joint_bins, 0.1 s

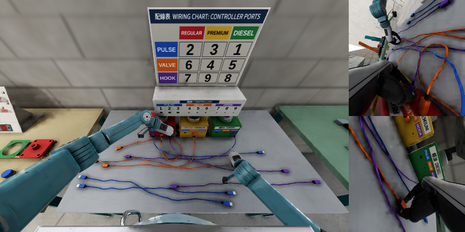R joints -6 34 -24 110 -15 -66 33, 371 -338 15, 0 -42 -91, 100 0 0, 6, tips 15 33 124, 15 64 125, 6 43 74. L joints 54 16 -67 57 90 -49 -95, 540 32 66, 39 -12 -91, 29 96 0, 6, tips 20 -34 124, 15 -66 126, 7 -45 63. Torso joints 405. Base. Head 0 46. Camera 119 0 663, 69 0 -72, 0 -100 0

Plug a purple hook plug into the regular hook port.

128 128 128 127 128 129 128 8 128 129 128 128 128 128 128 128 128 132 135 121 143 127 130 141 43 128 128 128 128 128 128 128 128 130 128 128 128 128 128 128
